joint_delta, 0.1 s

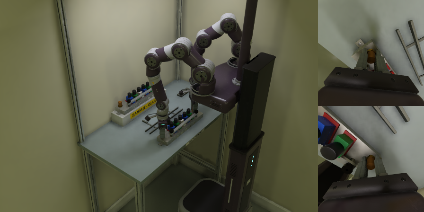R joints -32 31 85 65 30 0 129, 266 -61 46, -1 0 -100, 80 -60 0, 24. L joints 22 47 57 92 -1 -17 -157, 265 269 46, 1 0 -100, 69 -73 1, 24. Torso joints 932. Base. Camera -790 1575 1382, 53 -64 -56, -77 -64 0

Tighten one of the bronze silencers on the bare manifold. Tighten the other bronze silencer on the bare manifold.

R501500499500492501492476 L499499502501505494507476 B500500500
